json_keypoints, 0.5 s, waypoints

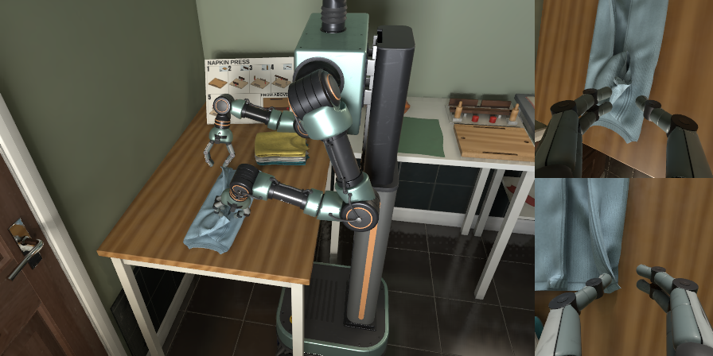R 483 -127 840, 13 28 -95, 97 14 18, 34, tips 0 -26 145, 12 25 146, -12 25 147. L 346 175 867, 39 -34 -86, -92 -10 -38, 32, tips 0 25 145, 12 -24 146, -12 -24 146. Base. Camera -28 1102 1740, 20 -77 -60, -98 -21 -5
{"right": {"points": [467.3, -160.6, 954.0, 456.9, -131.1, 835.0, 509.7, -123.4, 844.6], "thumb": [0.0, -26.1, 145.3], "index": [11.5, 25.2, 146.3], "middle": [-11.5, 25.4, 146.6]}, "left": {"points": [299.1, 215.2, 969.7, 322.0, 172.0, 857.1, 369.9, 177.3, 876.8], "thumb": [0.0, 25.1, 145.4], "index": [11.5, -24.3, 146.3], "middle": [-11.5, -23.8, 146.5]}, "base": [0.0, 0.0, 0.000]}

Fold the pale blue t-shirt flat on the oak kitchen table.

{"right": {"points": [467.3, -160.8, 953.8, 456.5, -131.4, 834.8, 510.0, -123.5, 844.5], "thumb": [0.0, -26.1, 144.8], "index": [11.5, 25.4, 146.3], "middle": [-11.5, 25.5, 146.5]}, "left": {"points": [299.4, 215.0, 969.1, 322.3, 171.9, 856.4, 370.3, 177.2, 876.2], "thumb": [0.0, 25.2, 145.1], "index": [11.5, -24.4, 146.2], "middle": [-11.5, -24.3, 146.7]}, "base": [0.1, 0.0, 0.000]}
